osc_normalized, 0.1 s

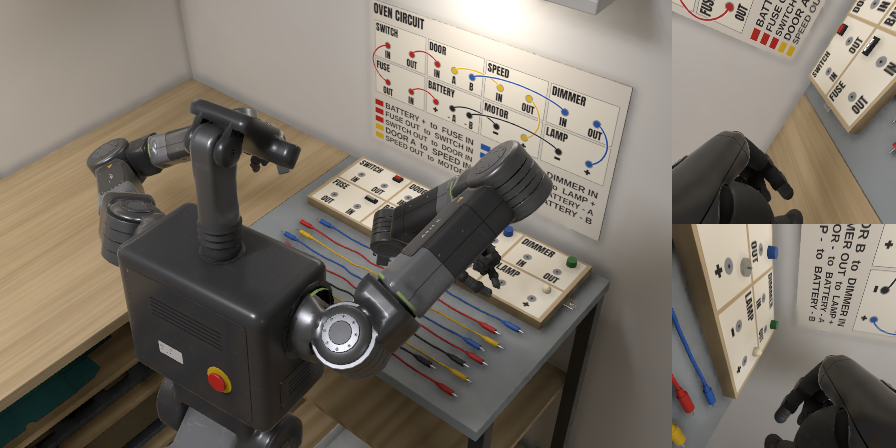R 421 -272 118, -8 -82 -57, 99 -12 2, 4, tips 16 32 124, 16 59 125, 6 44 75, -10 41 66, -21 39 59. L 453 293 163, 5 45 -89, -100 6 -3, 3, tips 15 -33 124, 16 -58 125, 6 -43 74, -10 -41 66, -21 -39 59. Base. Camera -581 -671 1186, 61 45 -65, 56 -82 -5

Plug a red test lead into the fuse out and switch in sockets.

[-0.004, -0.004, -0.015, 0.000, 0.000, 0.000, 1.00, -0.014, -0.108, 0.041, -0.022, 0.109, 0.043, 0.000, 0.000, 0.011, 0.000, -0.004, 0.015, -0.003, 0.000, 0.008, 0.016, -0.040, -0.034, 0.064, -0.003, -0.006, 1.00, -0.014, 0.113, 0.035, -0.020, -0.105, 0.035, 0.000, -0.006, 0.018, 0.000, 0.004, 0.015, -0.003, 0.000, 0.014, 0.000, 0.000, 0.000]
